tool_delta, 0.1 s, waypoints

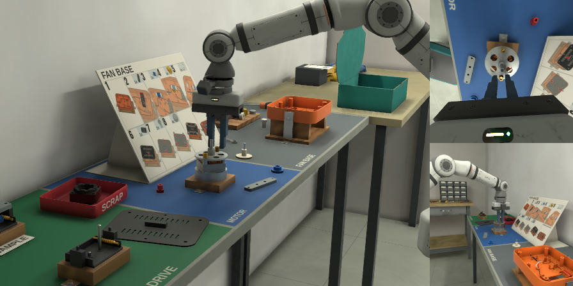R 15 403 1489, 0 100 0, -96 0 29, 17. Camera 498, 1 26 97, 100 -2 0

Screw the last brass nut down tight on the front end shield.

R498491448500500499500
